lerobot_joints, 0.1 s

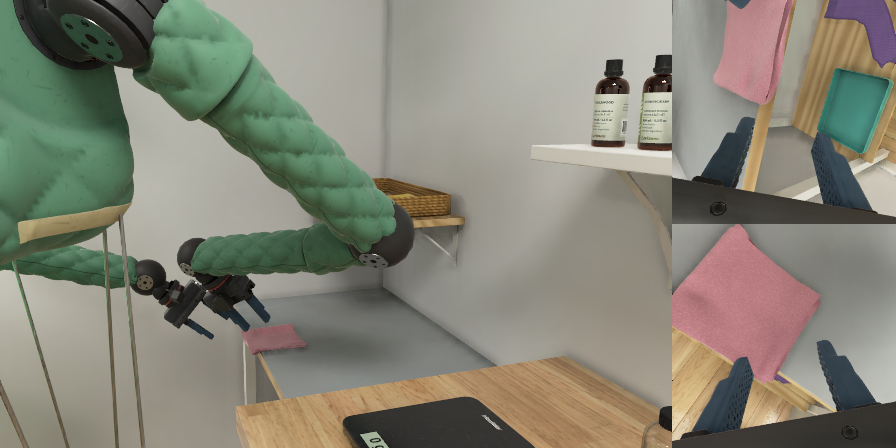R joints 51 15 -100 101 18 -102 75, 596 73 873, 51 -33 -79, 17 -86 47, 56. L joints 2 48 -42 109 34 -26 -82, 602 215 830, 57 -51 -64, -53 36 -77, 50. Torso joints 942. Base. Camera -360 -895 1360, 78 60 -18, 61 -80 0
{"right_j1.pos": 51.5, "right_j2.pos": 15.1, "right_j3.pos": -100.2, "right_j4.pos": 101.0, "right_j5.pos": 18.4, "right_j6.pos": -102.3, "right_j7.pos": 74.9, "right_grip.pos": 51, "left_j1.pos": 1.9, "left_j2.pos": 48.1, "left_j3.pos": -42.0, "left_j4.pos": 108.6, "left_j5.pos": 33.8, "left_j6.pos": -25.9, "left_j7.pos": -82.4, "left_grip.pos": 46, "t1.pos": 942.1, "forward.pos": 0.0, "left.pos": 0.0, "turn_left.pos": 0.0}

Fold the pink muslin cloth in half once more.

{"right_j1.pos": 52.9, "right_j2.pos": 14.5, "right_j3.pos": -104.8, "right_j4.pos": 102.1, "right_j5.pos": 14.9, "right_j6.pos": -103.2, "right_j7.pos": 72.1, "right_grip.pos": 52, "left_j1.pos": 2.0, "left_j2.pos": 48.0, "left_j3.pos": -42.0, "left_j4.pos": 108.5, "left_j5.pos": 33.9, "left_j6.pos": -25.9, "left_j7.pos": -82.5, "left_grip.pos": 46, "t1.pos": 942.3, "forward.pos": -0.1, "left.pos": -0.1, "turn_left.pos": 0.0}
